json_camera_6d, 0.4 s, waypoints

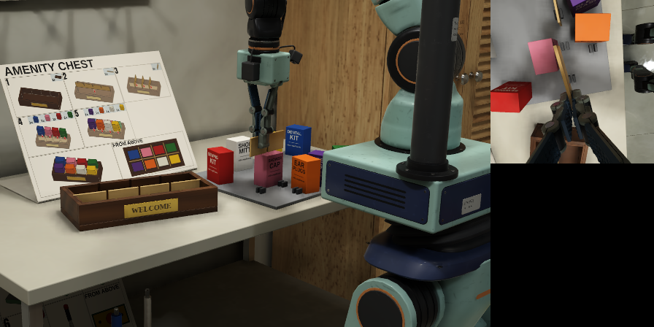R 33 -53 1709, -3 96 28, 77 20 -61, 3. Base. Camera 1389, 2 -96 -26
{"arm": {"position": [0.033, -0.053, 1.709], "rotation": [0.643, -0.197, 0.740, 0.765, 0.197, -0.613], "gripper": 0.003}, "base": [0.000, 0.000, 0.000]}

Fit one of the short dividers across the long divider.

{"arm": {"position": [-0.058, -0.036, 1.624], "rotation": [0.262, -0.258, 0.930, 0.965, 0.097, -0.245], "gripper": 0.000}, "base": [0.000, 0.000, 0.000]}
